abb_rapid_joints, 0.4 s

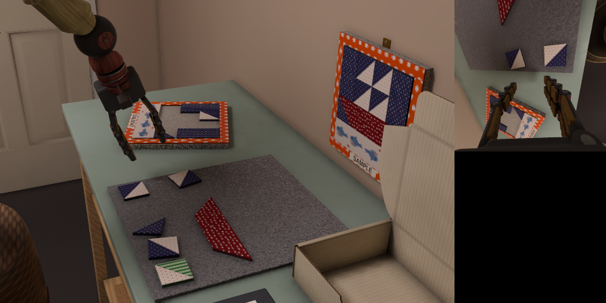R joints -22 -16 35 118 0 22 -70, 454 173 101, 31 12 -94, -95 -3 -32, 66. Torso joints 119. Base. Camera 271 -937 653, 29 84 -46, 95 -32 0
MoveAbsJ [-22.2,-15.7,35.2,118.3,-0.4,22.4,-70.1], vmax, fine, tool0;
g_MoveTo 65.6;
Set_torso [118.7];
Set_base [0.0,0.0,0.0];

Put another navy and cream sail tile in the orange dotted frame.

MoveAbsJ [-18.8,-10.6,33.5,116.1,-0.7,36.8,-76.2], vmax, fine, tool0;
